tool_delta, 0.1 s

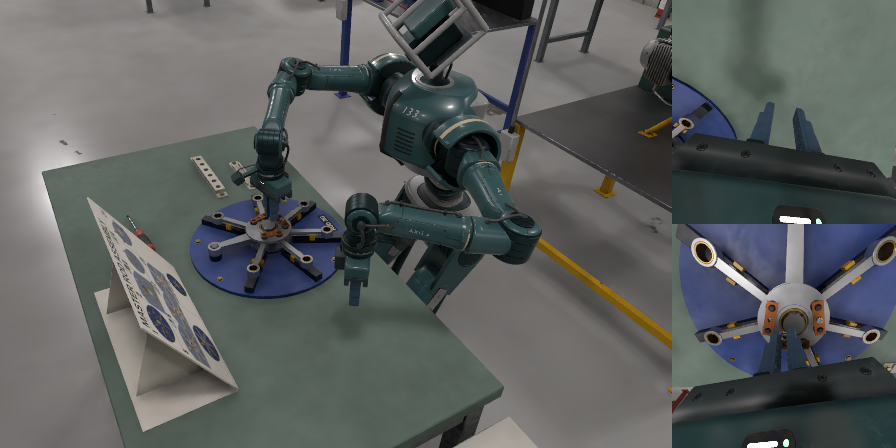R -128 844 1150, -1 100 1, -68 -1 73, 10. L 75 815 839, 0 100 0, -8 0 -100, 28. Base. Camera 955, 3 60 80, 100 -4 0

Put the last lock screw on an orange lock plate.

R514483507500501500490 L500500500500500500500 B500500500
